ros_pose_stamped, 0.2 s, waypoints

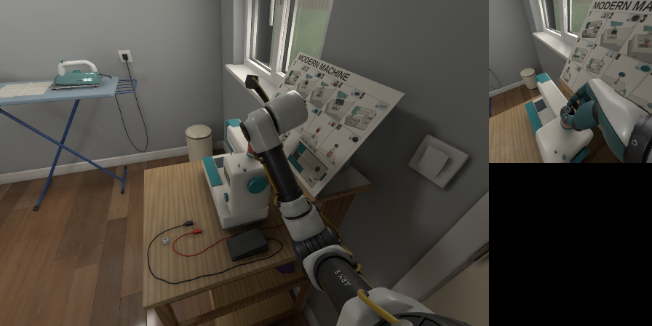R 567 -409 1082, 55 21 -81, 41 -91 4, 7, tips 15 31 125, 15 62 126, 7 45 64, -10 42 57, -22 41 52. Base. Head -33 34. Camera 101 -53 1415, 66 -45 -61, -54 -84 4
pose: {position: {x: 0.5674, y: -0.4089, z: 1.0822}, orientation: {x: -0.927, y: -0.208, z: -0.309, w: 0.045}}
gripper: {position: 0.0074}
thumb: {thumb_x: 0.0152, thumb_y: 0.0310, thumb_z: 0.1246}
index: {index_x: 0.0154, index_y: 0.0619, index_z: 0.1259}
middle: {middle_x: 0.0067, middle_y: 0.0448, middle_z: 0.0643}
ring: {ring_x: -0.0104, ring_y: 0.0421, ring_z: 0.0573}
little: {little_x: -0.0216, little_y: 0.0411, little_z: 0.0521}
base: {forward: 0.0000, left: 0.0000, turn_left: 0.000}
head: {pan: -0.574, tilt: 0.593}

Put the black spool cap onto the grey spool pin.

pose: {position: {x: 0.5667, y: -0.4081, z: 1.0738}, orientation: {x: -0.926, y: -0.208, z: -0.311, w: 0.046}}
gripper: {position: 0.0000}
thumb: {thumb_x: 0.0161, thumb_y: 0.0440, thumb_z: 0.1206}
index: {index_x: 0.0173, index_y: 0.0494, index_z: 0.1219}
middle: {middle_x: 0.0067, middle_y: 0.0448, middle_z: 0.0627}
ring: {ring_x: -0.0103, ring_y: 0.0430, ring_z: 0.0560}
little: {little_x: -0.0213, little_y: 0.0411, little_z: 0.0519}
base: {forward: -0.0002, left: -0.0005, turn_left: 0.000}
head: {pan: -0.572, tilt: 0.593}
